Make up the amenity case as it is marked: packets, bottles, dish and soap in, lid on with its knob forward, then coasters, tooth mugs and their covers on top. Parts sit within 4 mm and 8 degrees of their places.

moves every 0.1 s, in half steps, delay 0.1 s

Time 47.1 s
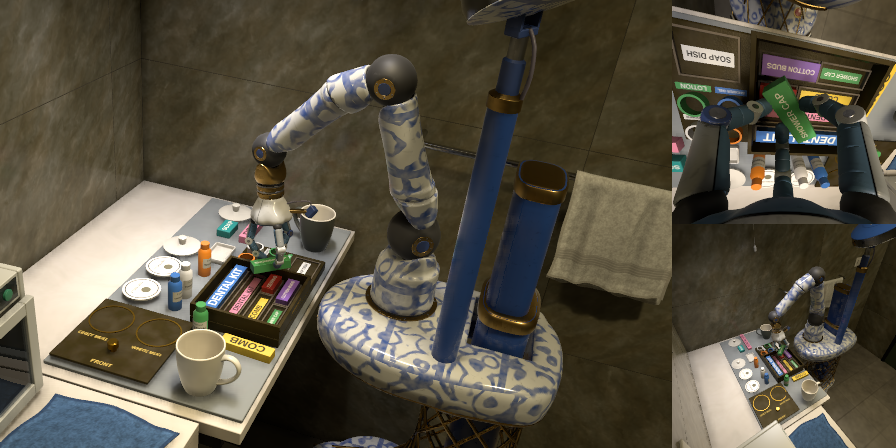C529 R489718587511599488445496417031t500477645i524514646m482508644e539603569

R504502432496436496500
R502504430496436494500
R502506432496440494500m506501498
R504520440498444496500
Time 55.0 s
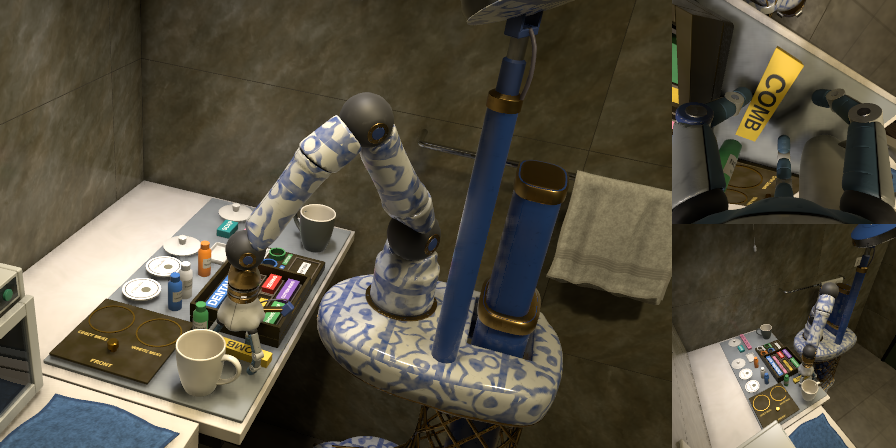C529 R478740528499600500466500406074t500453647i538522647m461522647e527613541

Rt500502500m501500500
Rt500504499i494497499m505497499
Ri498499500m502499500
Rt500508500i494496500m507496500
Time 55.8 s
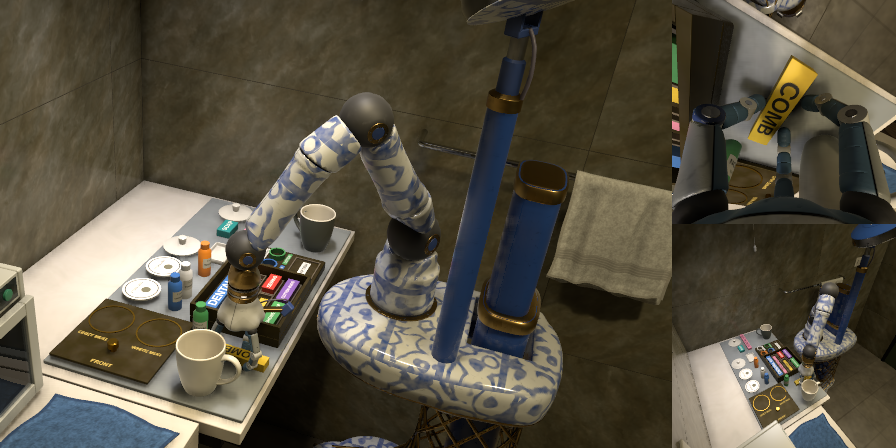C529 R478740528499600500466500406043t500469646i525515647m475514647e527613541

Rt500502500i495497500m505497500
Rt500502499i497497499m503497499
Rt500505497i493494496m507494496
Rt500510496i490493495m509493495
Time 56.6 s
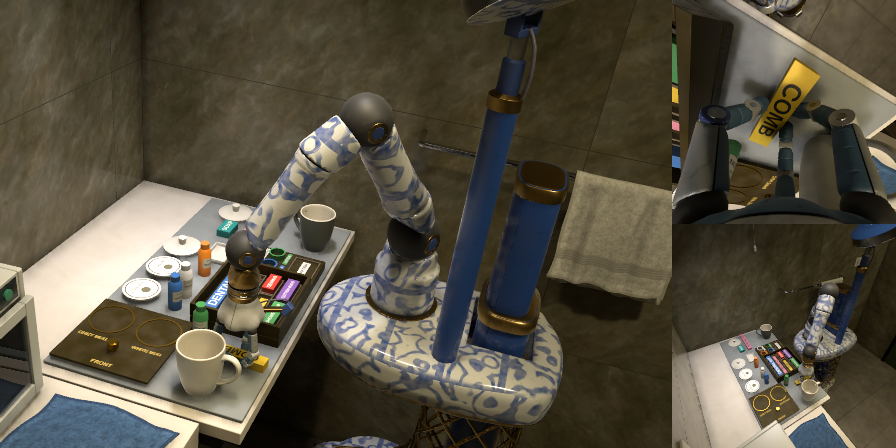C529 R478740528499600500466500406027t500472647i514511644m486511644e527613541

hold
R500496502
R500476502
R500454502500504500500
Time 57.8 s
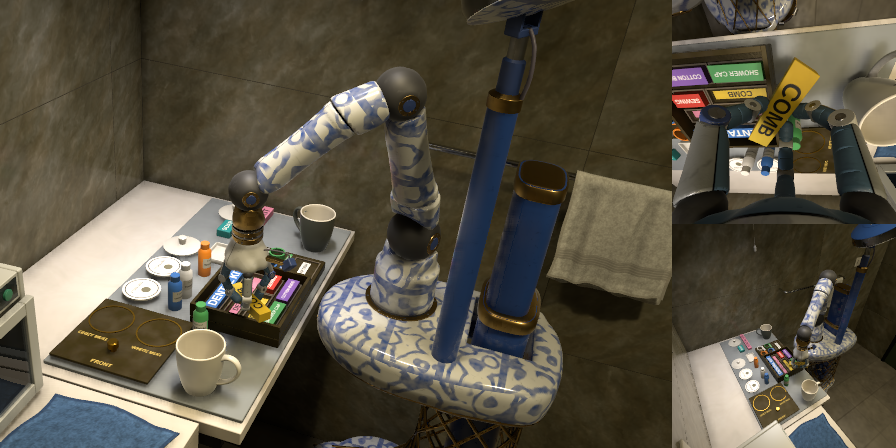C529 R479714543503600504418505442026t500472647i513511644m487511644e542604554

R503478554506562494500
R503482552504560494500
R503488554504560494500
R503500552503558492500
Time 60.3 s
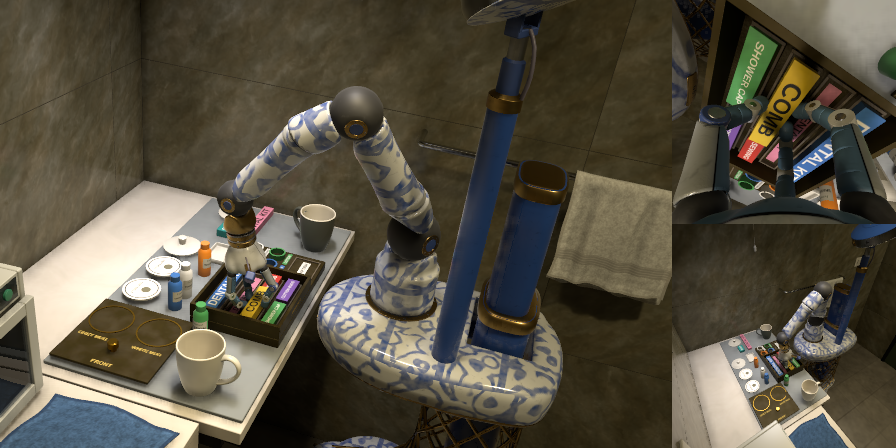C529 R480733566518598499406518529026t500472647i513511644m487511644e523613548

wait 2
R500500500t500505498i498497499m502497499
Rt500499500i499500500m500499500
Ri501500500m499500500
Rt500499500i502501500m498501500
Rt500499500i503501500m498501500
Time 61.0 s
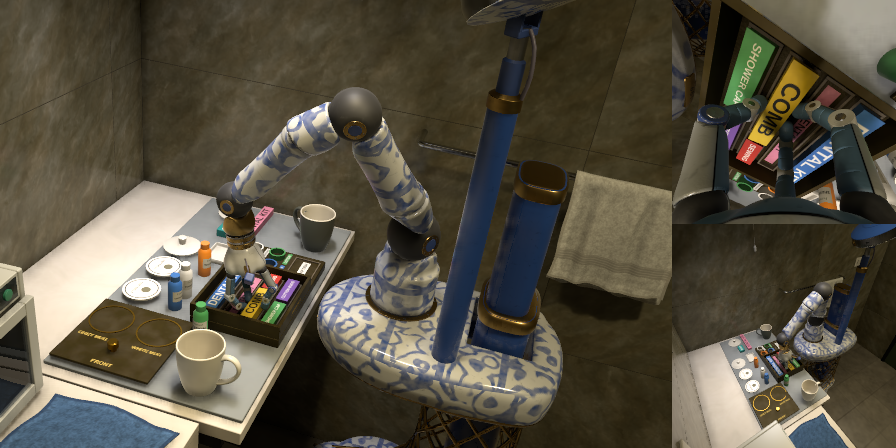C529 R480733566518598499406518529028t500470647i514512644m486512644e522613548

Rt500498500i503501500m497501500
Rt500494499i510504501m490504501
Rt500496500i511504502m489504502
Rt500498499i511504502
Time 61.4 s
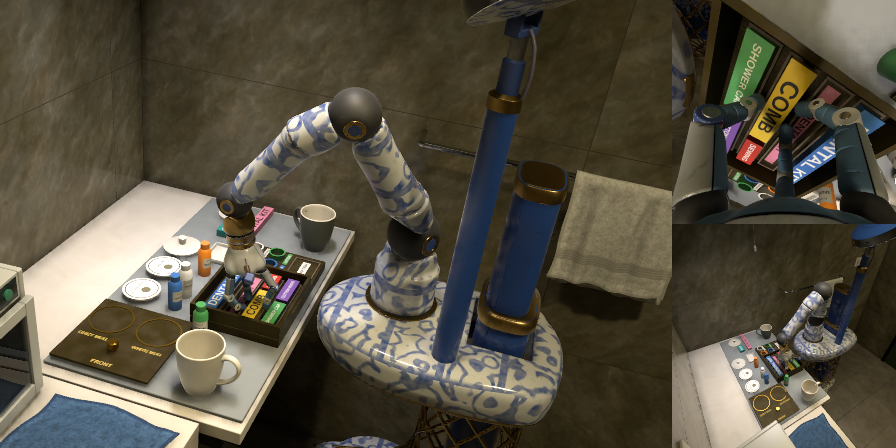C529 R480733566518598499406518529039t500466647i519513644m480514645e522613548

Rt500502500i511504502m495501501
Ri510504503m496501501
Rt500502500i510504503
Ri510504503m499500500
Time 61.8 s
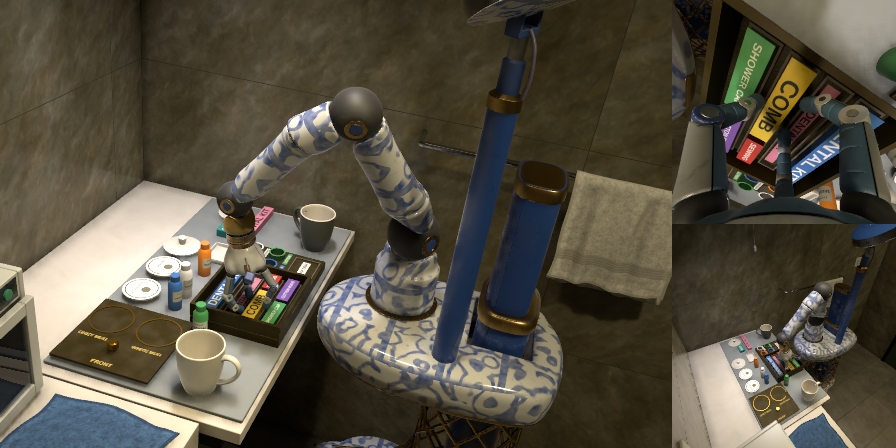C529 R480733566518598499406517529047t500467647i525515645m472516647e523613548

hold
Ri510505503
R500494500i510505503
R500478500i510505503
R499462512i504502501
R498448538i496498499
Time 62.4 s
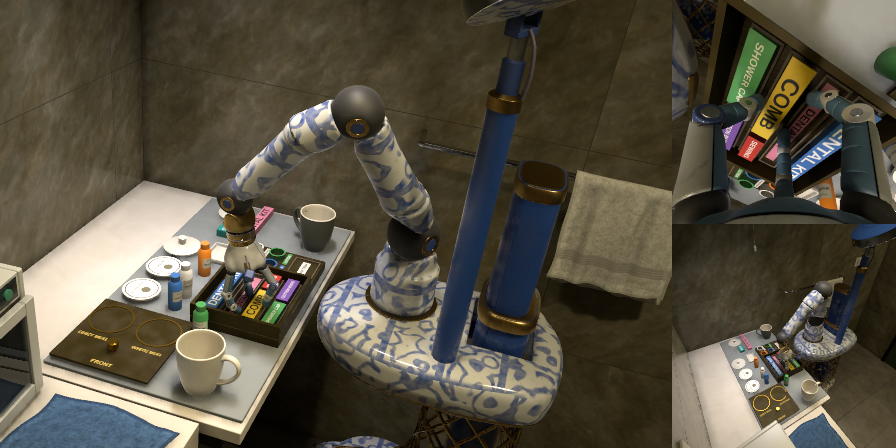C529 R480731566518598499406517529053t500467647i534519648m472516646e524612548

R496456568502500502500t500498500i495498498m498501500
R494478594502500504500
R495492608500500506500m498501500
R495498612500500506500e476506533
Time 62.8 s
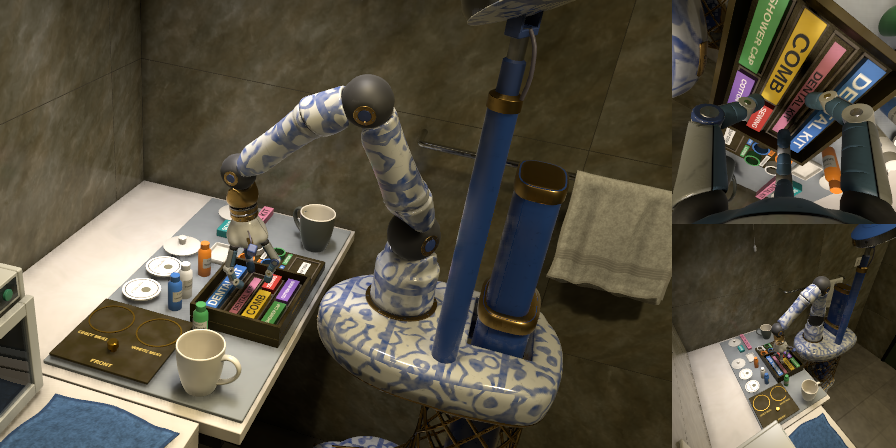C529 R479722579516599499406516529053t500466647i531517647m471517646e527609555

R495498612502500506500
R493498610502500506500
R493498610502500506500
R493498612502500506500
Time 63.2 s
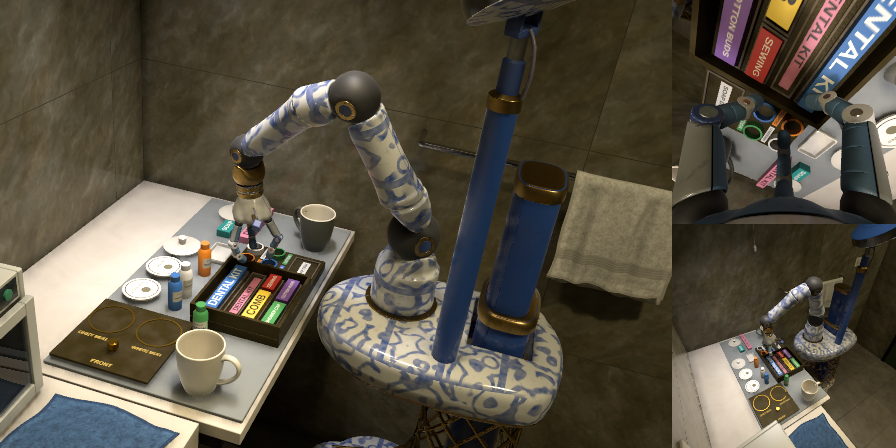C529 R478722603512599499405512529053t500465647i530517646m470517647e521611563

R495498610502500506500
R495498610502500506500
R493498612502500506500e465526552
R493498612502500506500e466530554
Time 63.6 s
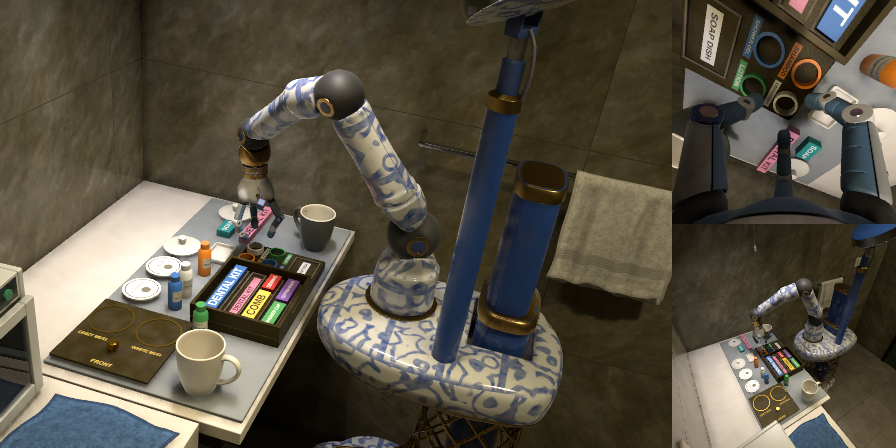C529 R477721628508600499405508529053t500465647i530517646m470517647e515615575

R493498610502500506500
R495498612502500506500
R495500610502500506500
R493504610502500506500
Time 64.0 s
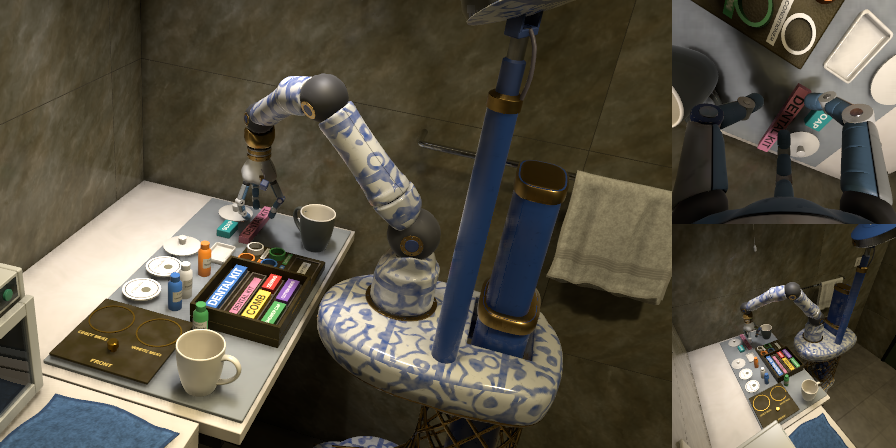C529 R476721652504600499404504529053t500465647i530517646m470517647e508622589

R494522598504500506500
R495548578502500506500
R497554548502500504500
R499540520
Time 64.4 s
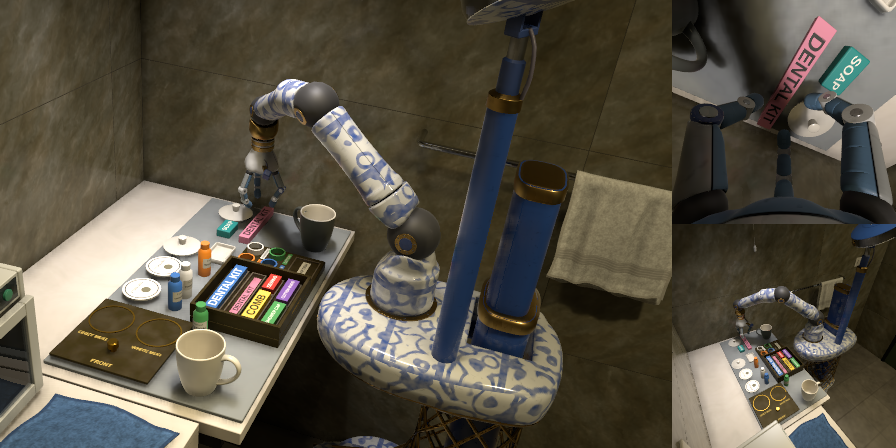C529 R475726673500600499404501529053t500465647i530517646m470517647e505632605

R500522504
R498512498
R498508498
R500504498e494504496
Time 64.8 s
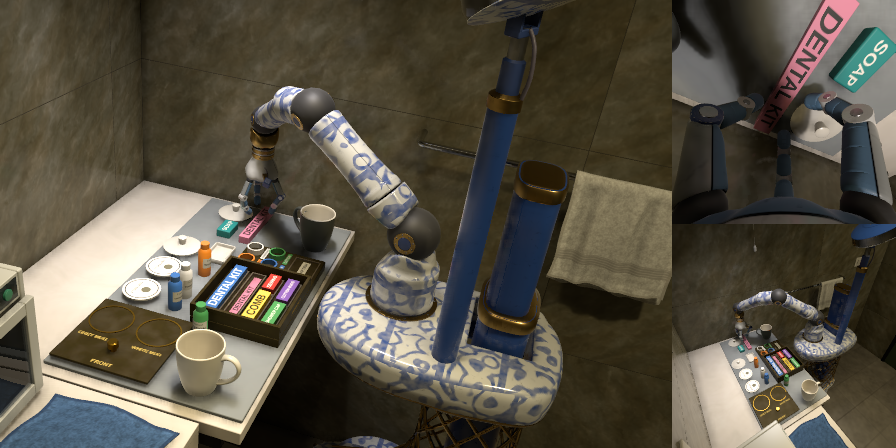C529 R475732676500600500404500529053t500465647i530517646m470517647e504636608

hold
hold
hold
R500514502
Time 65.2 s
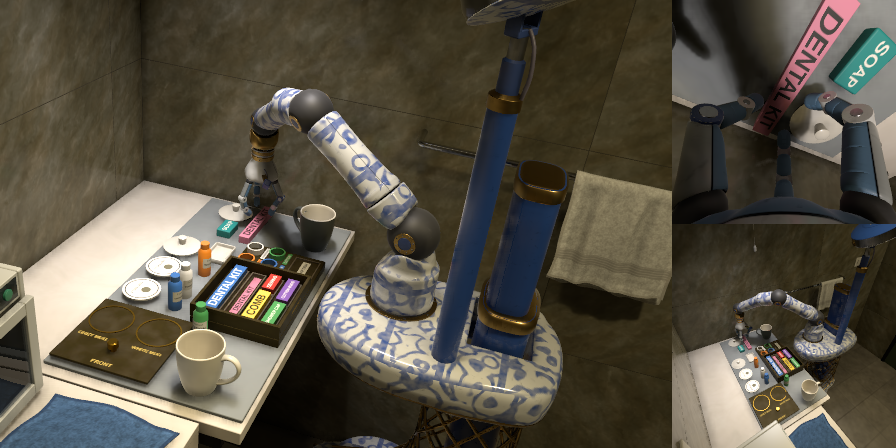C529 R475733675499600500404499529053t500465647i530517646m470517647e503636607

R498528502500498500500t500502500i498499500m501499500
R500532502t500504499i496498499m504498499
R500526500t500502500i499499500m501499500
R500514500
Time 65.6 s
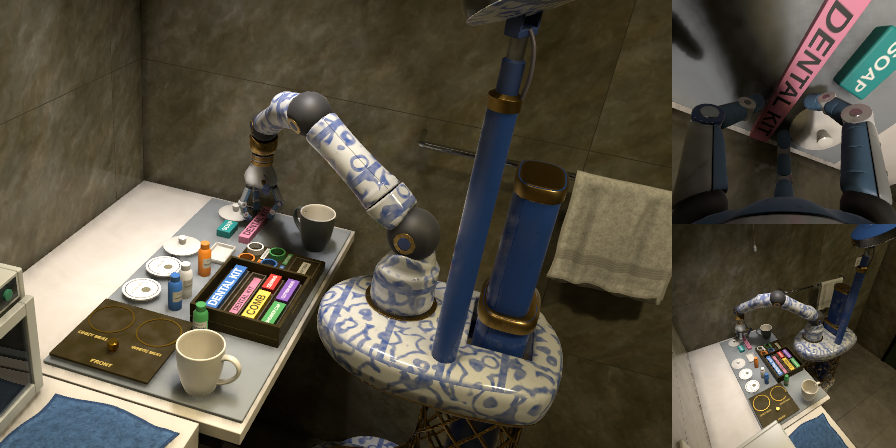C529 R475737676500600500404499528050t500467646i529516646m471517646e503639608

hold
hold
Rt500503500i498499500m502499500
Rt500508500i493497500m507496500
Rt500511500i490495500m510494500
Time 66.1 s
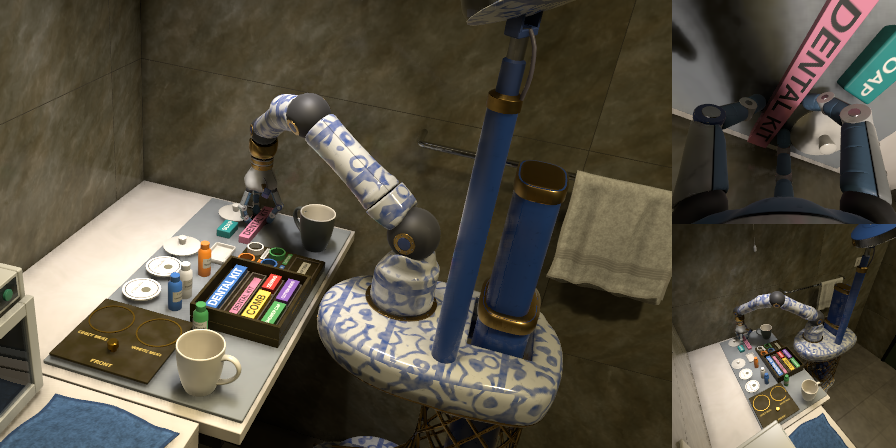C529 R475739676499600500404499528049t500468647i528516646m472516646e502639609

Rt500501500i499500500m502499500
Rt500503498i497497498m503498498
Rt500507496i494495496m506495496
Rt500509496i493494496m508494496
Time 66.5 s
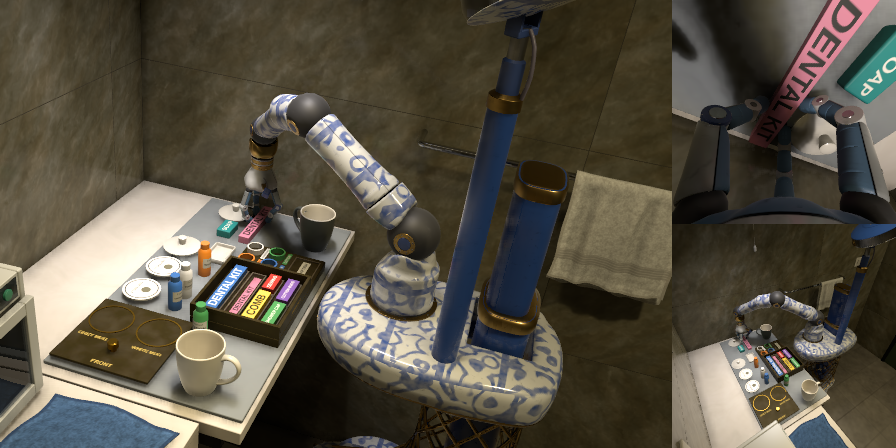C529 R475739676499600500404499528038t500472647i523514646m477514646e502639609

Rt500510497i493494497m507493497
Ri493494498m507494498
Rt500509498
Rt500509497i495495498m506495497
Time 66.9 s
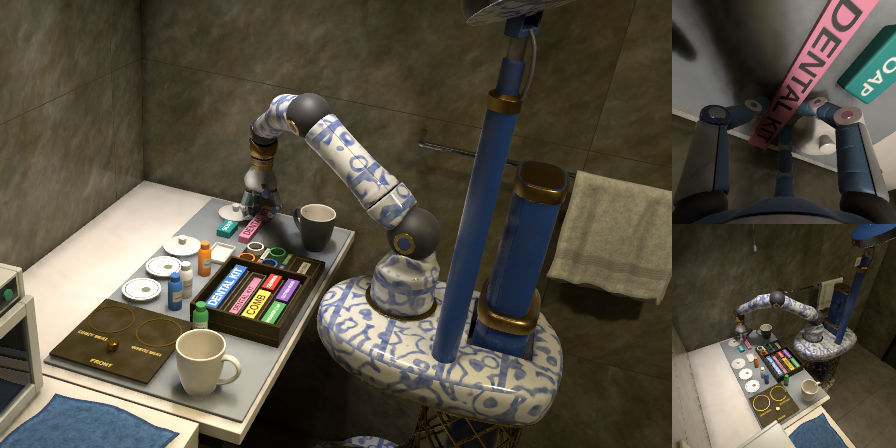C529 R475739676499600500404499528032t500474646i519513644m481513645e502639609

R500496500
R500476498
R500454494
R499432478
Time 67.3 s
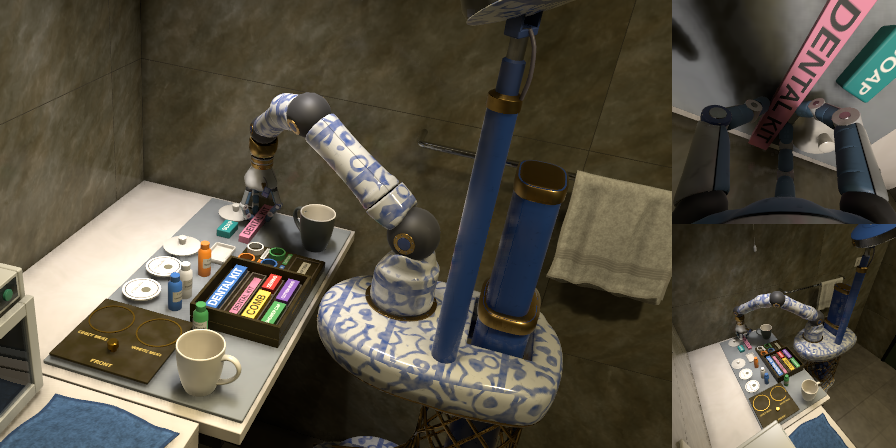C529 R475737676499600500404499528030t500474647i517513644m484513644e503638608

R501424458m502495499
R502436430502500502500
R504454412e523440421
R502474400502500500500
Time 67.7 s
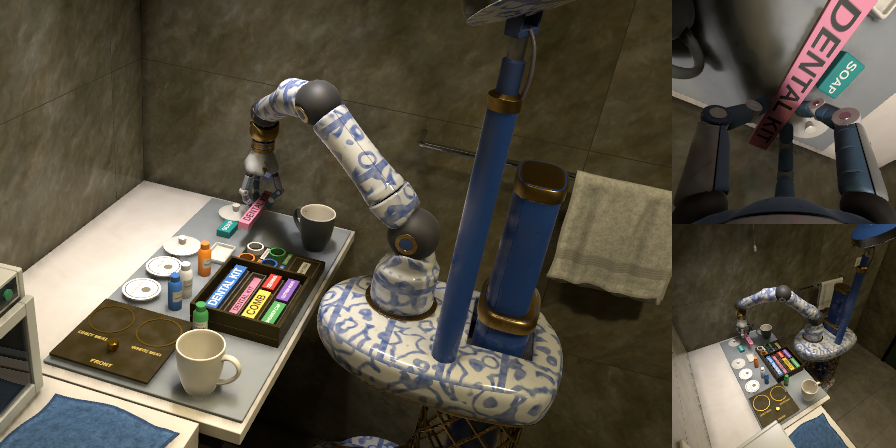C529 R475723667498600501404498528030t500474647i517513644m484513644e507627599

R501488396502500500500
R503492394502500500500
R505494394502500500500
R503496394
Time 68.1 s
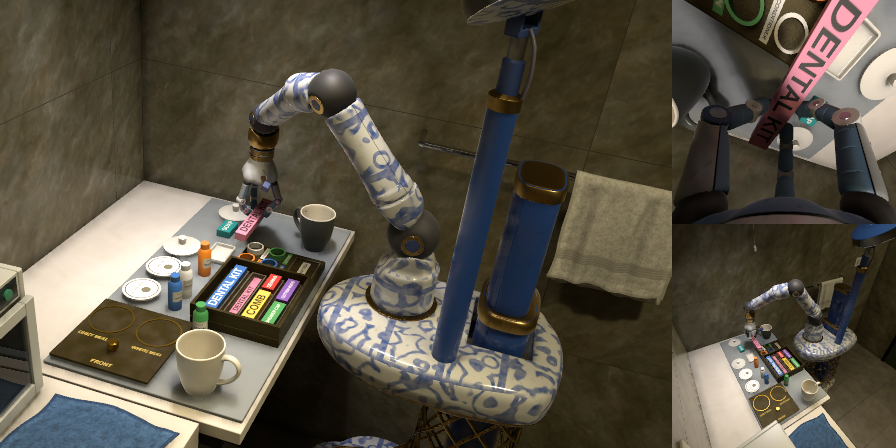C529 R475719645497600504404496528030t500474647i517513644m484513644e514616583

R503496396502500500500
R503494396
R503494394502500500500
R503494394e547480457
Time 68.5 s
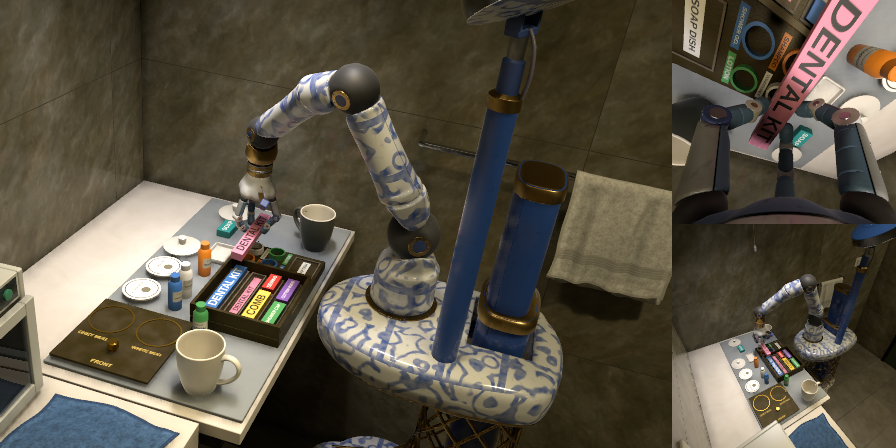C529 R475718622496600506404495528030t500474647i517513644m484513644e524609571

R503494396502500502500e545482461
R503496396e546484469
R502498400
R504514414500500500500
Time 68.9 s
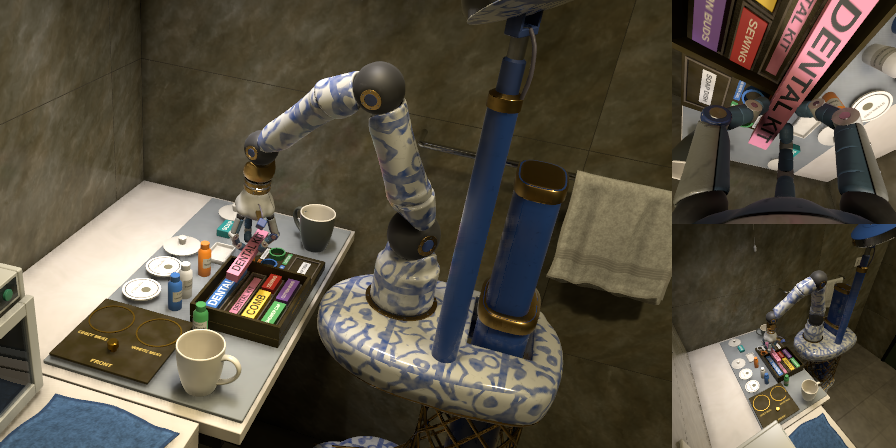C529 R476717599495600508404493528030t500474647i517513644m484513644e534605562

R502530432502500500500
R501532460
R501524488
R500516500
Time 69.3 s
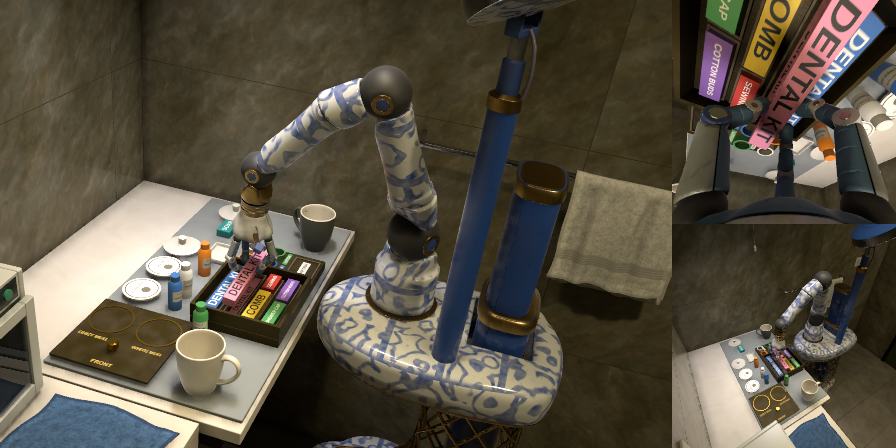C529 R476722584495599509404492528030t500474647i517513644m484513644e535605557

R500508502
R500504500
hold
hold
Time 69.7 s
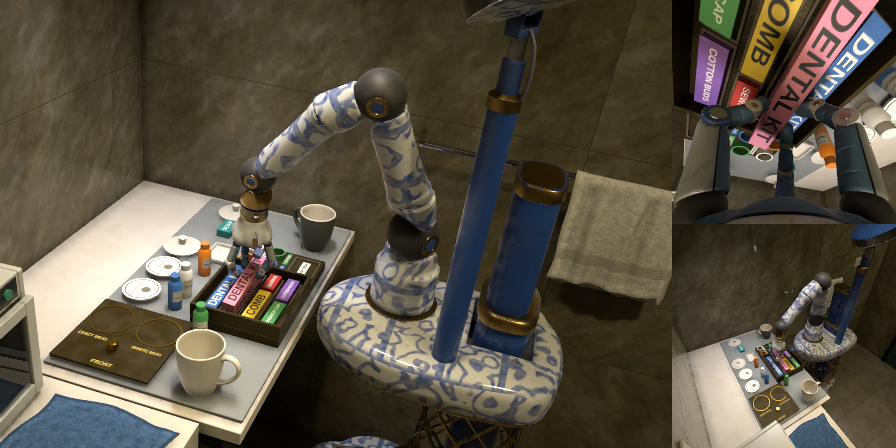C529 R476725584495599509404493528030t500474647i517513644m484513644e533606557

hold
R498508502498500500500
R496518502
R498522502498502498500
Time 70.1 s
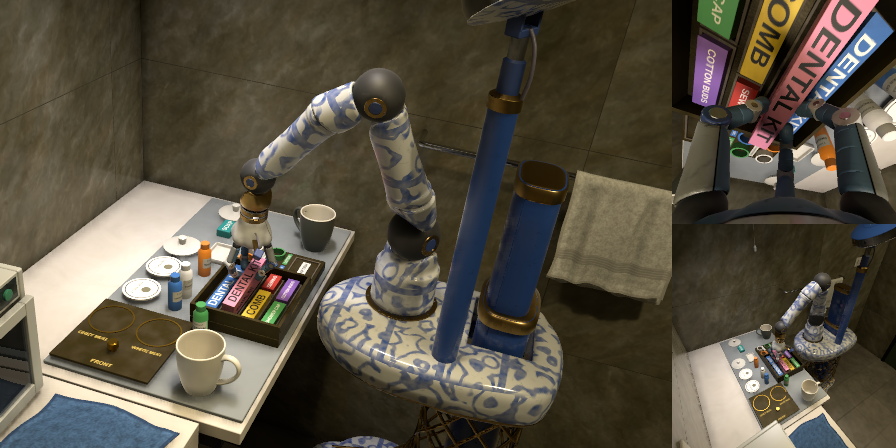C529 R476726585495600508404493528030t500474647i517513644m484513644e532606557

R500520500
R502514498
R502508494
R504504494
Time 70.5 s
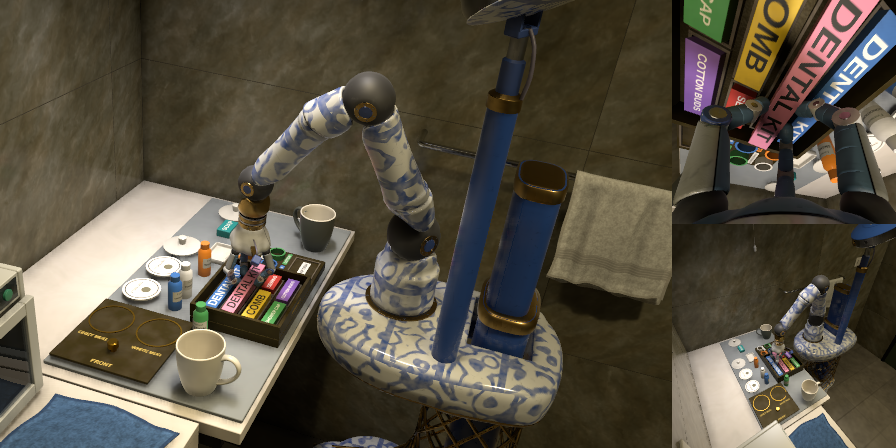C529 R476730584496600507404494529030t500474647i517513644m484513644e528608556

R502504496
hold
R500500498
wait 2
R500500500t500507498i498496499m502496499
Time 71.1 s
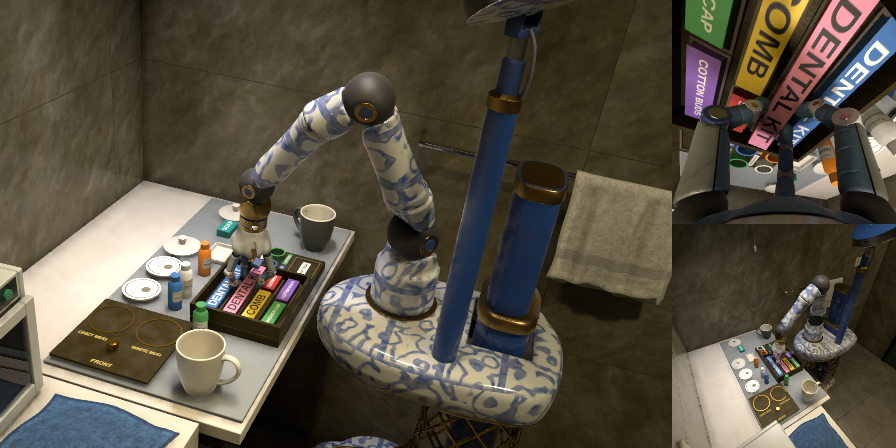C529 R476731583496600507404494529030t500474647i517513644m484513645e528608555

Rt500502499i499499499m501499499
Rt500499500i501500500m499500500
Rt500499500i501501500m499501500
Rt500499500i502501500m498501500
Rt500498500i503501500m497501500
Rt500495500i506502501m494502501
Ri507502501m493502501
